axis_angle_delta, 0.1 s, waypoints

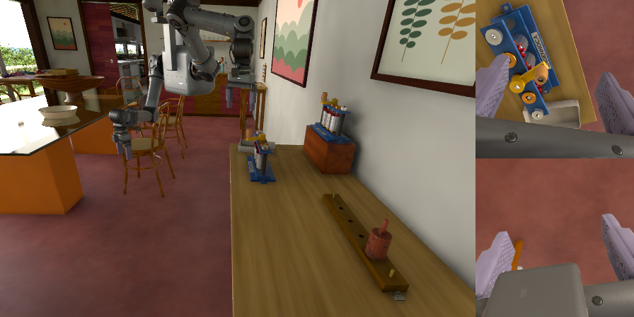R 461 42 783, 0 0 -100, 0 -100 0, 94. L 225 646 1109, 0 0 -100, 25 -97 0, 90. Base. Camera 955 1286 1303, -69 -61 -40, -67 74 4

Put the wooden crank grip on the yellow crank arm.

done
